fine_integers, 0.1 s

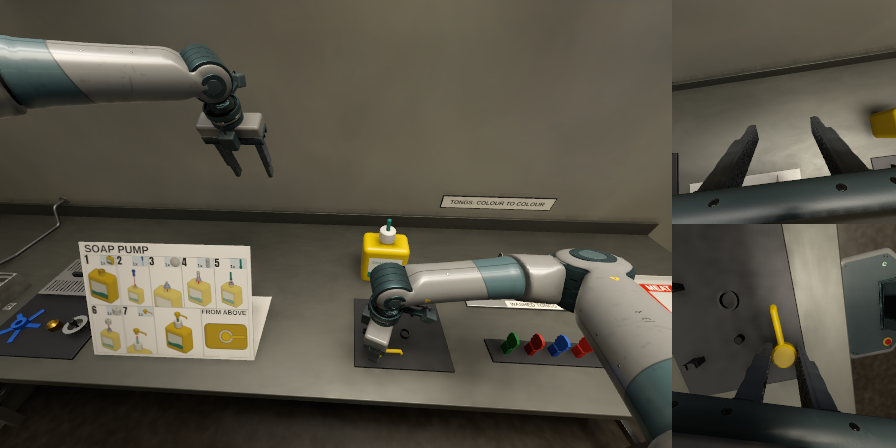R 442 -85 35, 0 0 -100, -93 36 0, 32. L 733 244 377, 42 0 -91, -1 -100 0, 75. Base. Camera 142 4 682, 78 3 -63, 4 -100 0
44203,-8548,3457,17809,-25879,-40,3211,73272,24444,37716,30647,-114,6815,7466,0,0,0

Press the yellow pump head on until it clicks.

44260,-8619,5618,17823,-25891,-34,1983,73287,24450,37709,30661,-119,6815,7466,5,-2,-2
